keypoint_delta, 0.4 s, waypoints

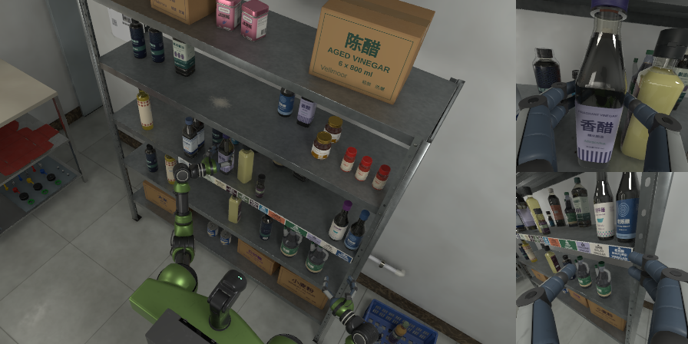R 437 1465 761, 3 9 100, 100 0 -3, 75, tips 0 -47 146, 12 45 147, -12 45 146. L -44 1337 1319, 56 0 83, 83 0 -56, 54, tips 0 34 145, 12 -37 146, -12 -38 146. Base. Camera 2442, 6 74 67, 100 -8 0

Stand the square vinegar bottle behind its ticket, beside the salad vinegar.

R500500499495499501504500500i500500500m500500500 L455499429488499508512498491t500462484i500535490m500535490 B500500500
